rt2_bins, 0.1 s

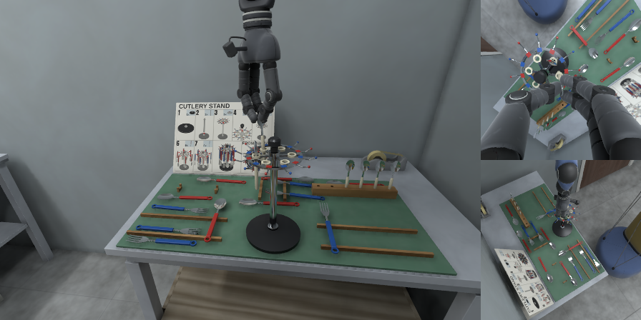R 645 -274 342, -5 -3 -100, 74 67 -6, 0, tips 0 -8 176, 15 8 178, -15 9 177. Base. Camera 76 -320 504, 88 16 -44, 15 -99 -5

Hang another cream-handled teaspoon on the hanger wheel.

0 126 130 126 127 128 144 255 128 128 128 128 128 128 128 128 128 128 128 128
